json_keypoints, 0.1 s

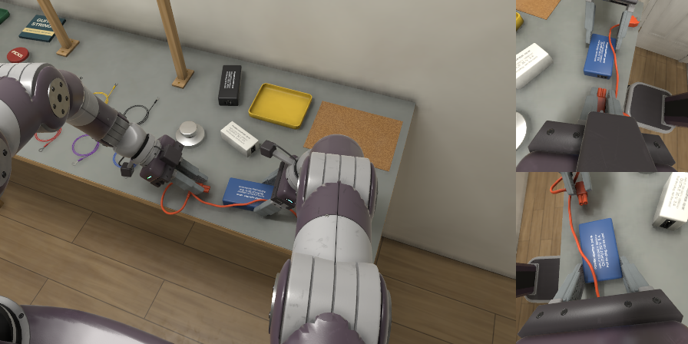R 537 39 24, -8 56 -82, 99 13 -1, 64. L 503 186 48, 10 -70 -70, -99 -14 0, 19. Camera 103 -152 845, 50 24 -84, 37 -93 -4
{"right": {"points": [546.1, -28.3, 122.9, 495.2, 34.1, 24.6, 578.2, 44.8, 24.0]}, "left": {"points": [491.0, 270.1, 132.5, 483.7, 182.8, 48.2, 522.2, 188.3, 48.1]}}

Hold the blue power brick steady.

{"right": {"points": [546.0, -28.2, 122.7, 500.1, 34.8, 24.3, 573.0, 44.1, 23.8]}, "left": {"points": [491.6, 267.0, 130.4, 493.7, 181.0, 46.1, 513.5, 183.8, 46.1]}}
